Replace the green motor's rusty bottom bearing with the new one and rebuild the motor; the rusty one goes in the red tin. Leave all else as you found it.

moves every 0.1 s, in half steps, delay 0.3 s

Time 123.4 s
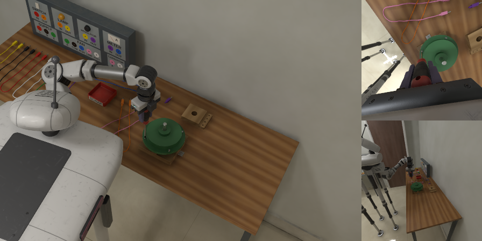C552 R490842517500600500578500563033e404807535

R500500500500624500500e500498500
R500500500500624500500e502504502
R502500500500624500500e502500500
R502500502500622500500e508516508
R502500500500604500500e506510506
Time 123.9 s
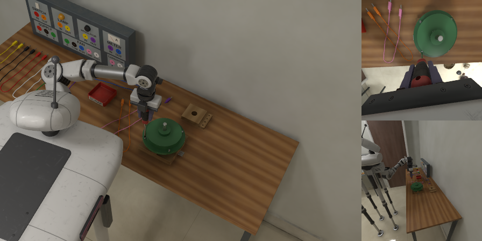C552 R490842518500600500591500458033e404807535

R502504500500580500500e502506504
R500510500502546500500
R500514498500514500500
R500512500500474500500e490490494
R500510500500440500500e486470484
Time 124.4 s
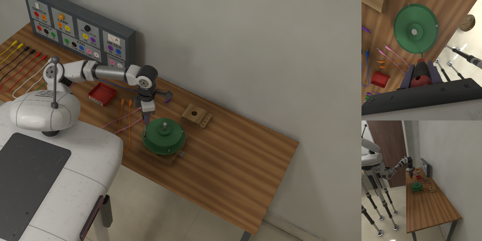C552 R490843518499600500517500401033e406809536

R498510500500408500500e484464480
R498508500500386500500e484462478
R498508500500376500500e485458476
R500508500500374500500e492472484
R500508500498374500500e496494496
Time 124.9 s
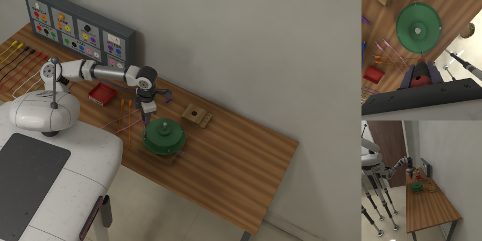C552 R490844518500600500545500411033e404804534

R500508500498374500500e500508504
R500508498498374500500e498504500
R500508498500374500500e498500498
R500508498500372500500e498504502
R500508498498372500500e498500500
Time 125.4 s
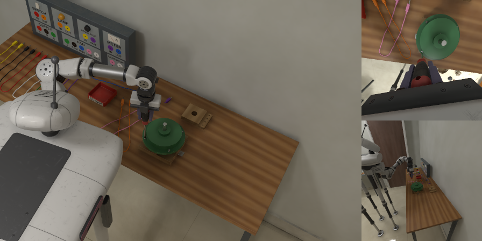C552 R490843518500600500600500500033e402799531

R500508498498374500500e498502500
R502508498500374500500e500506502
R502508498500374500500e500510506
R502508500498374498500e498502500
R502508500498374498500e498502500
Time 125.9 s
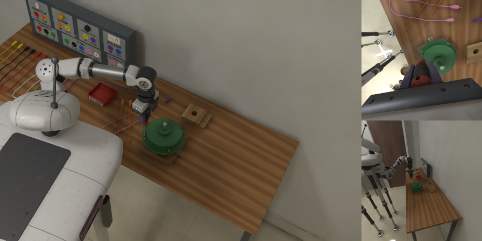C552 R490843517500600500544500590033e402798530

R502508500500372500500e500504502
R502506500500374500500e502510506
R502506500500374498500e498502500
R502506500500374498500e498500500
R502506502500380500500e498494496
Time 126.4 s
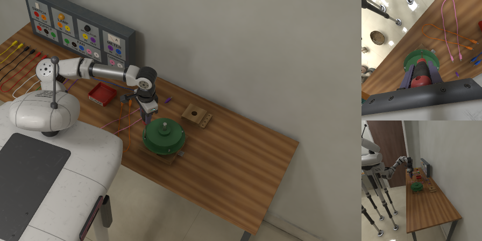C552 R490843517500600500439500580033e402798531

R502506502500422500500
hold
hold
hold
R502498500
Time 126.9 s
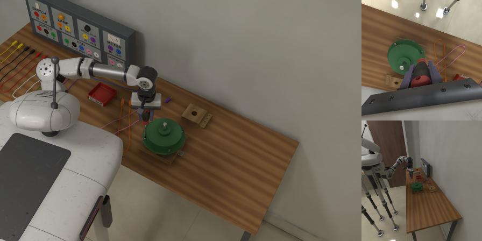C552 R490843517500600500400500494033e402797530

R502492500500506498500
R500490500500546498500
R498494500500592498500
R500500500500618500500
R500500500500624500500e516542522
R500500498502624500500e508518510
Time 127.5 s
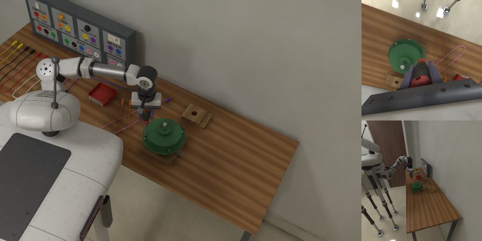C552 R490842517500600500400500504033e402799531

R498498498502624500500e500500500
R498500500500624500500e498498498
R498500502500624500500e496494496
R498500502500624500500e498500500
R498500500500624500500e502504502
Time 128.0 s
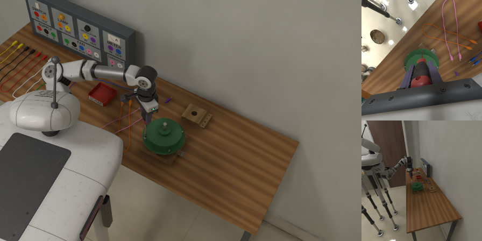C552 R490842517500600500458500591033e405807535

R500500500500624500500e500500500
R500500502500624500500e500496498
R500500502500624500500e502504502
R500500500500624500500e502504502
R500500500500624500500e500498500
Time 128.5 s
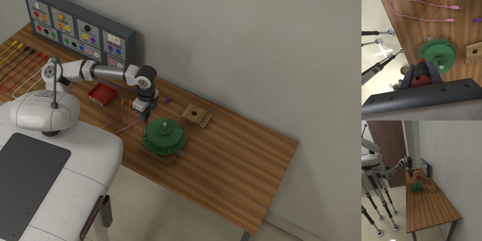C552 R490842517500600500562500578033e404807535

R500498500500624500500e498490496
R500498502500624500500e500498500
R500500502500624500500e502500500
R502500500500624500500e500494498
R502500500500622500500e504508504
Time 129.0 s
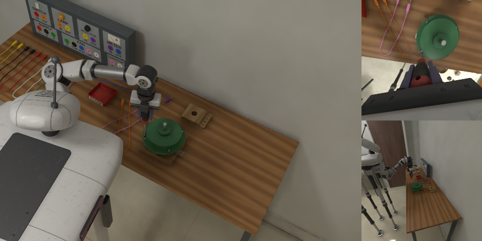C552 R490842518500600500598500479033e404807535

R502502500500604500500
R500506500500582500500
R500510500502546500500
R500514500502512500500
R500512500500474500500
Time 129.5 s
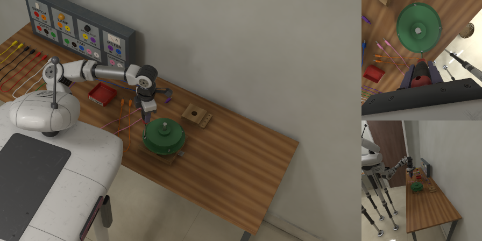C552 R490842518500600500530500404033e406809536

R500510502500440500500e484470486
R498508502500410500500e478454479
R498508500500388502500e479452476
R500508500500378502500e484456478
R500508500500376502500
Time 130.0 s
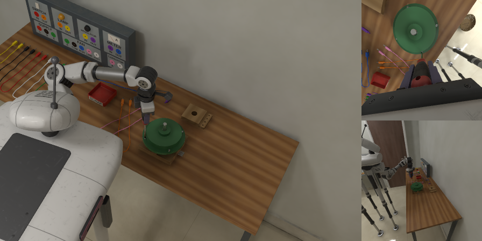C552 R490843518500600500529500404033e406810536

R498506500500376500500e490472484
R498506498500384500500e494490492
R500506500500426500500
R500506500498468500500
hold
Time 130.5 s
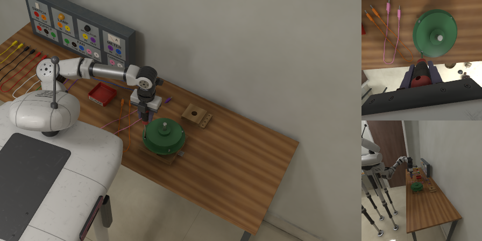C552 R490843518500600500597500476033e402799531

R500506500500498500500
hold
R500498500
R500492500500506500500
R500490500500548500500
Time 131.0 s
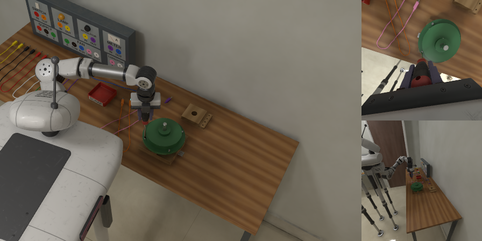C552 R490843518500600500600500509033e401798530

R500494500500592500500
R502500500500616500500e523558531
R502500502500620500500e514532518
R502500500500622502500e506502504
R500500500500618500500e506506504
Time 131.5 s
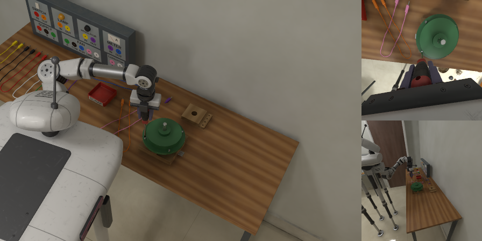C552 R490842518500600500597500476033e403803533

R500502500500602500500
R502504500500580500500e508522510
R502510500500546500500e498498498
R500514500500512500500e488484492
R498510500502474500500e486476488
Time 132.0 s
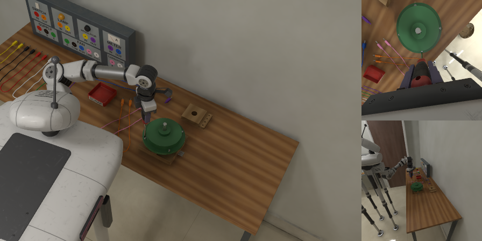C552 R490842518500600500529500404033e406810536

R498510500502440500500e486468484
R498508500500408500500e486468482
R498508502500386500500e486462478
R500508500500376502500e490464480
R500508500500374502500e492472484
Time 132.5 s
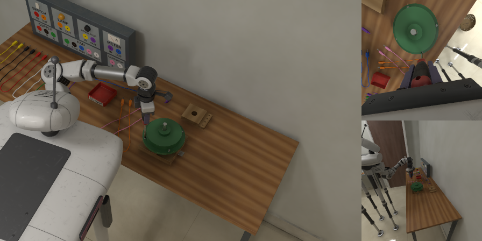C552 R490843518500600500529500404033e404806534

R498508500500374500500e496492494
R498508500500372500500e496500498
R500508500498372500500e498506502
R500508498498372500500e502510506
R500508498500374500500e500508504
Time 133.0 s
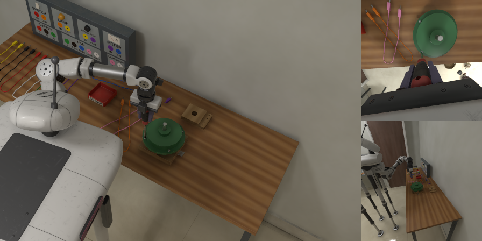C552 R490843518500600500597500477033e402798530

R500508498500374500500e498498498
R502508498498374500500e498500500
R502508498498372500500e498504502
R502508498500372500500e500508504
R502508498500374498500e498502500
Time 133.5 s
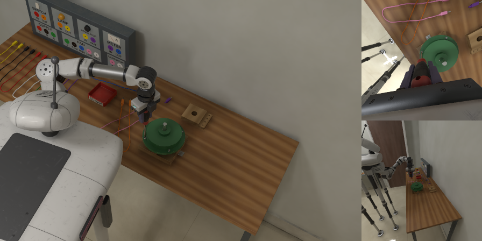C552 R490843517500600500563500578033e402798530

R502508500500374498500e498504502
R502508500500372498500e500512506
R502508500500372498500e502510504
R502508502500374500500e498498498
R502506502500374498500e498500500
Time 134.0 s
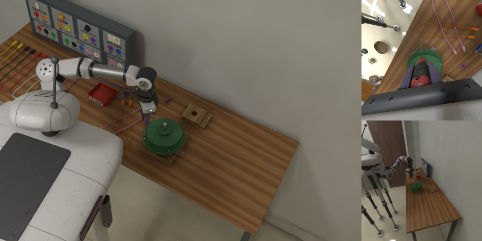C552 R490843517500600500458500591033e402798530

R502506502500372498500e500512506
R502506502500372500500e502508504
R502506502500374500500e500494496
R502506502502374500500e496492496
R500506502502382500500e494486492
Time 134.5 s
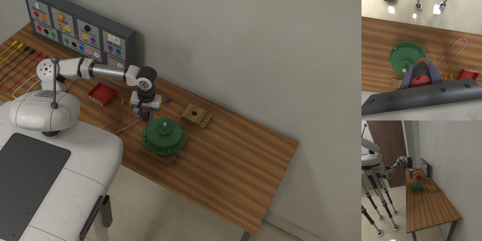C552 R490843517500600500400500502033e402799531

R500506502500422500500
hold
R500506500502492500500
hold
hold
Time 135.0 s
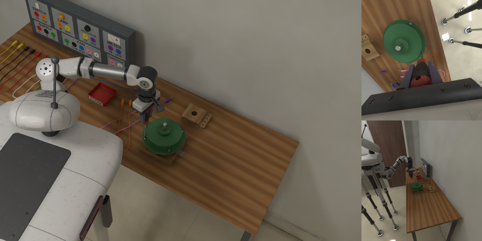C552 R490843518500600500442500418033e402797530

R500490502
R500472502500502500500
R502454504500516500500
R502448506500536500500
R506462510500562500500
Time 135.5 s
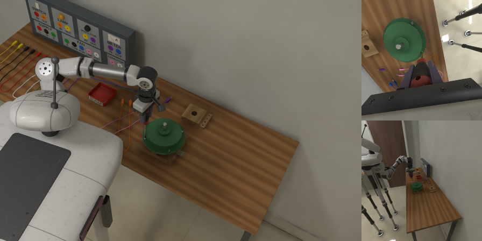C552 R490843518500600500445500417033e402796529

R508480514500584500500e527546531
R510494518500600500500e531558537
R510500518500608500500e520534522
R510500518500610500500e508504504
R508500518502610500500e508502502
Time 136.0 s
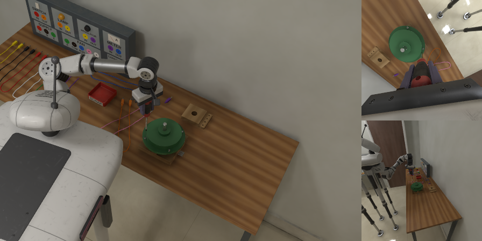C552 R491833520500600500416500446033e405799532

R510500518500610500500e508502504
R510500518500610500500e508506506
R510500518500610498500e508500502
R510500518500610498500e506502502
R510500518500610500500e506496500
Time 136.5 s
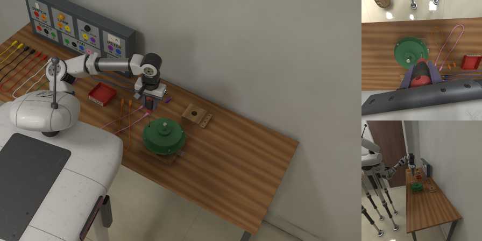C552 R494833524500600500408500540033e409803535

R510500518502610500500e508496500
R510500518502610500500e510504504
R510498518500610500500e510504504
R510498518500610500500e508498502
R508500518500612500500e508500502
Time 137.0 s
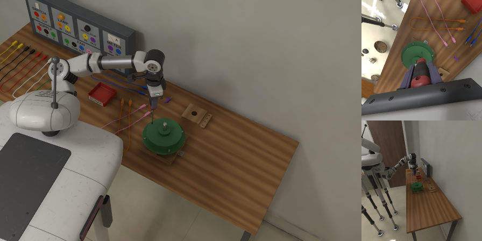C552 R497833529500600500482500598033e411803535

R508500518500612500500e508496500
R510500520500610500500e512506504
R510498518500610500500e510498502
R510500518500610500500e510500502
R510500518502610500500e508492498
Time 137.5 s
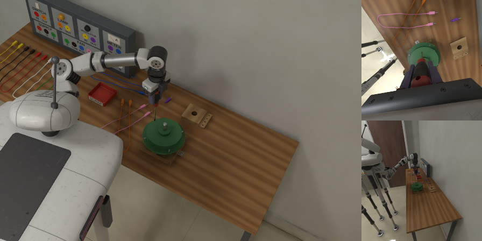C552 R499833534500600500573500569033e414804536

R510500518500610500500e510502502
R510498518500610500500e510498502
R510500518500610500500e512510506
R510500518502610500500e510500502
R508502518500606500500e510502502
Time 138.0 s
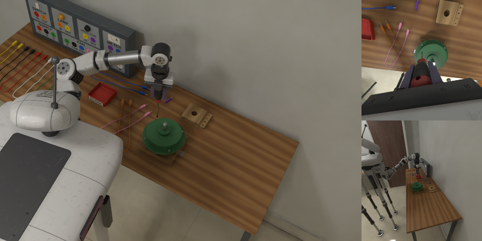C552 R502833539500600500597500478033e417804537

R506510514500582500500
R504520508500554500500
R502522504500526500500
R500516502
R500508500500502500500
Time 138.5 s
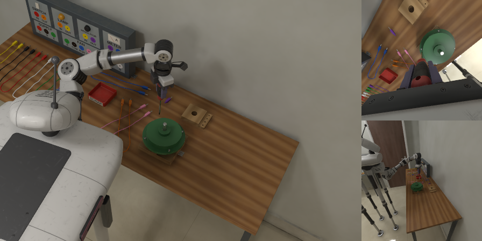C552 R504834543500600500542500409033e420805538

hold
hold
hold
hold
R498514500
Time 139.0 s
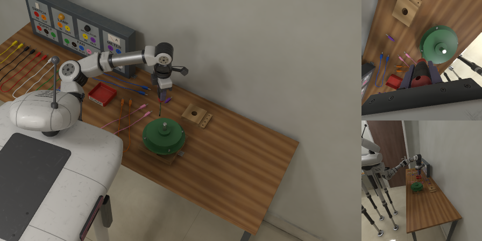C552 R504837543499600500531500405033e420808539

R498526500
R498530500
R500524500
R500518500
R500516500
R500512500
R500510500500492500500
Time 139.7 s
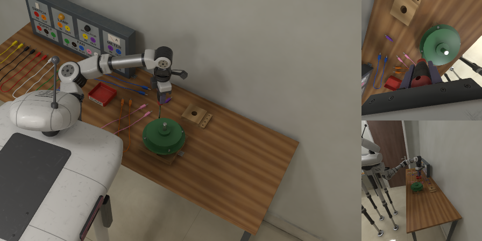C552 R504843544499600500531500405033e419811539

R500510500500452500500
R500510500500408500500
R500510500498384500500
R500510500498380500500
R500510500498380500500
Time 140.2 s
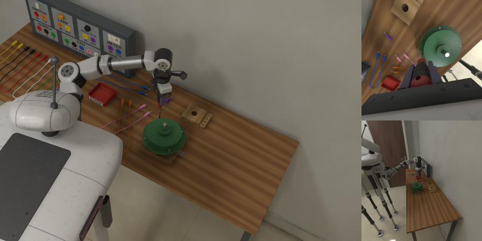C552 R504844543500600500543500410033e418811539

R500510500498380500500e492460482
R500510500498378500500e494472488
R502510500498378500500e496490496
R502510500498380500500e498502500
R502510500498380498500e496504500
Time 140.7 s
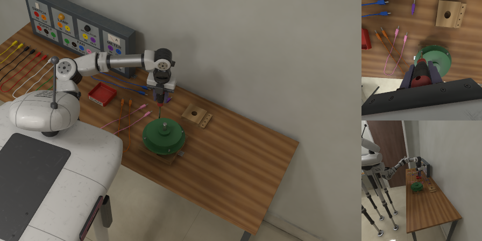C552 R504844543500600500600500491033e416802536

R502510498500378498500e496506502
R502510500500378498500e496506502
R502510500498380498500e498506502
R502510500498380498500e496506502
R502510500500380498500e498504502
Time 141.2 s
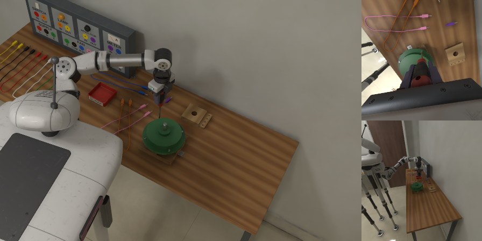C552 R504844543500600500555500583033e415800535

R504510500500378498500e498504502
R504510502498378498500e498506502
R502510502500378498500e498506502
R502510502500380498500e498512504
R502510502500380498500e496506502
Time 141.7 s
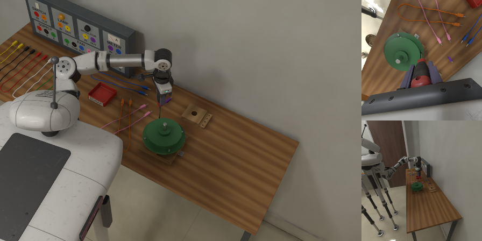C552 R504844543500600501453499588033e416799535

R502510502500378498500e498508504
R502508502500386498500e498504502
R502508502500426500500e498500500
hold
hold
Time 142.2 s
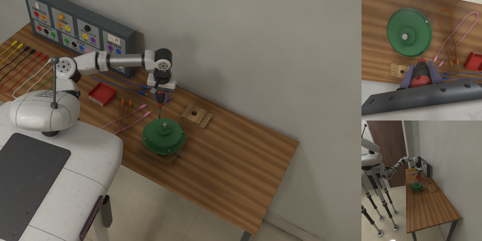C552 R504844543500600500400500501033e416800535

hold
R502498500
R502492500500508498500
R500490500500548498500
R500492500500594498500
R500498500502618500500
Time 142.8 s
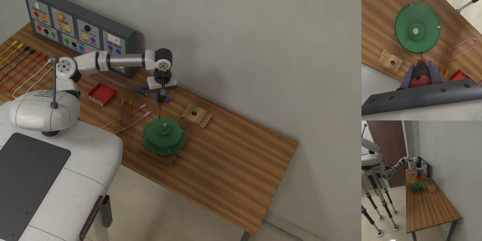C552 R504844543499600500405499469033e416800535

R500500500502624500500
R498500500500624500500e506530512
R500500500500624500500e502512504
R500500500500624500500e500500500
R500500500500624500500e498496498
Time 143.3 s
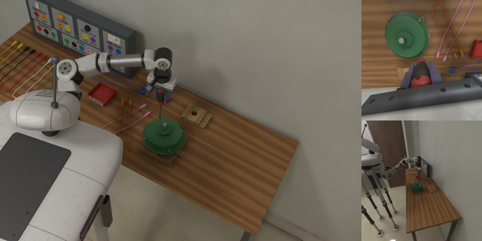C552 R504843543500600501411500545033e417806538

R500500500500624500500
R500500500500624500500e500500500
R500500500500624500500e500500500
R498498500500624500500e496490496
R500500500500624500500
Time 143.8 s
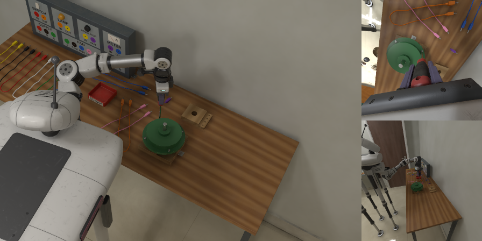C552 R504843543500600500500500600033e417808538

R500500502500624500500e500496498
R500500500500624500500e500502500
R500498500500624500500e498490496
R500500500500624500500e502498500
R500500502500624500500e500498500
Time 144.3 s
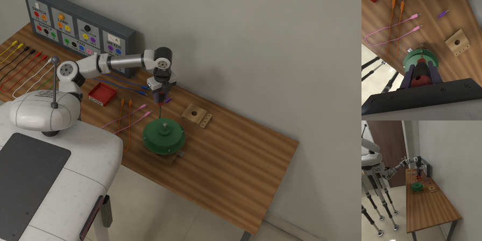C552 R504843543500600500590500544033e417808538

R500500500500624500500e500504502
R502500500500620500500
R502502500500604500500
R500506500500582500500
R500510500502548500500e494504500
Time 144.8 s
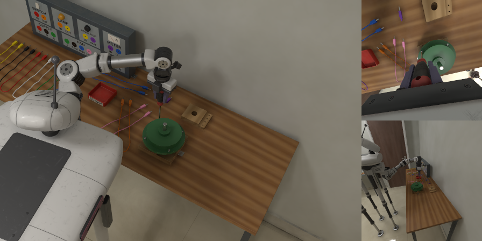C552 R504843544500600500579500439033e417808538

R500514498502512500500e490486494
R500510500500472500500e488468488
R500510502500440500500e486466486
R500510502498408500500e490472488
R500508500500386500500e494482492
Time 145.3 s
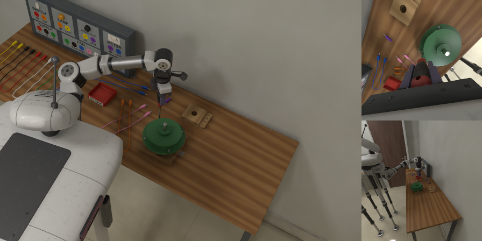C552 R504844543500600500532501405033e418810539

R500508500500376500500
R500508500498374500500
R500508500498374498500e494486492
R500508500498372498500e496494496
R500508500498372498500e498508504
